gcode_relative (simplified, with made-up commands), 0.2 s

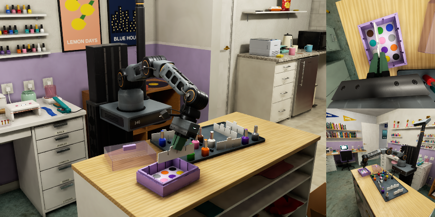R 665 -222 135, -4 -46 -89, -100 6 1, 3. Base. Camera 1461 -971 622, -72 62 -30, 65 76 0

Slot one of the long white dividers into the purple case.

G91 G1 X5.7 Y-22.6 Z-16.3 A-0.1 B-0.2 C3.6 S0.2
